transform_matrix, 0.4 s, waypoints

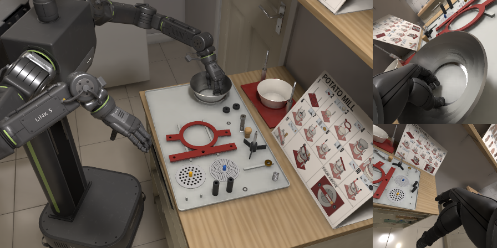R 401 -299 287, 0 0 -100, 100 0 0, 81, tips 13 -10 103, 18 89 104, 3 90 105, -11 90 102, -24 88 86. L 534 283 23, 0 0 -100, -75 66 0, 24, tips 13 -21 105, 20 -58 106, 5 -58 105, -8 -34 55, -17 -33 51. Base. Camera 692 -921 1012, -16 69 -70, 97 22 0
right matrix: 0.000 1.000 -0.002 0.401 1.000 0.000 -0.001 -0.299 -0.001 -0.002 -1.000 0.287; gripper: 0.081; thumb: 0.013 -0.010 0.103; index: 0.018 0.089 0.104; middle: 0.003 0.090 0.105; ring: -0.011 0.090 0.102; little: -0.024 0.088 0.086
left matrix: -0.659 -0.753 -0.004 0.534 -0.753 0.659 0.002 0.283 0.001 0.004 -1.000 0.023; gripper: 0.024; thumb: 0.013 -0.021 0.105; index: 0.020 -0.058 0.106; middle: 0.005 -0.058 0.105; ring: -0.008 -0.034 0.055; little: -0.017 -0.033 0.051
base: 0.000 0.000 0.000

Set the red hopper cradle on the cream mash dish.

right matrix: 0.000 1.000 -0.002 0.402 1.000 0.000 -0.002 -0.299 -0.002 -0.002 -1.000 0.287
left matrix: -0.657 -0.754 -0.003 0.539 -0.754 0.657 0.004 0.282 -0.001 0.005 -1.000 0.050; gripper: 0.025; middle: 0.005 -0.058 0.106
